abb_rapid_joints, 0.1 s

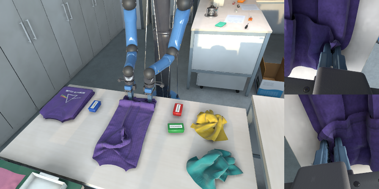R joints -16 22 75 -1 -91 -74, 571 -77 817, 10 0 -99, 99 1 10, 13. L joints -17 22 74 -1 -92 -73, 566 74 817, 8 0 -100, -100 0 -8, 5. Torso joints 697. Base. Camera 1544 420 1713, -72 -30 -63, -32 94 -8
T_ROB_R: MoveAbsJ [-16.4,22.0,74.6,-1.4,-91.0,-74.0], vmax, fine, tool0;
T_ROB_R: g_MoveTo 13.2;
T_ROB_L: MoveAbsJ [-16.9,22.3,74.1,-1.5,-92.3,-72.9], vmax, fine, tool0;
T_ROB_L: g_MoveTo 5.2;
Set_torso [696.7];
Set_base [0.0,0.0,0.0];

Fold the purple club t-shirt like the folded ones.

T_ROB_R: MoveAbsJ [-16.4,22.7,72.5,-1.6,-90.0,-74.1], vmax, fine, tool0;
T_ROB_R: g_MoveTo 9.8;
T_ROB_L: MoveAbsJ [-16.8,22.7,72.6,-1.4,-91.7,-73.0], vmax, fine, tool0;
T_ROB_L: g_MoveTo 6.8;
Set_base [0.1,0.0,0.0];
